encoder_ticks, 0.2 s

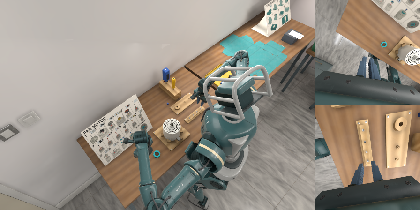R joints 82 73 -106 140 -110 76 -11, 277 -255 893, 0 1 -100, 99 -17 0, 23. L joints 119 82 -101 128 -76 101 -127, 321 331 1079, 0 0 -100, 10 -99 0, 9. Torso joints 420. Base. Camera -11 625 2147, 35 -46 -82, -83 -56 -4
2985,2883,840,3638,802,2918,1920,23,3403,2980,898,3502,1188,3201,601,9,420,0,0,2048

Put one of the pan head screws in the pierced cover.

2932,2900,815,3605,743,2871,1947,23,3403,2980,898,3502,1188,3201,601,9,420,0,0,2048
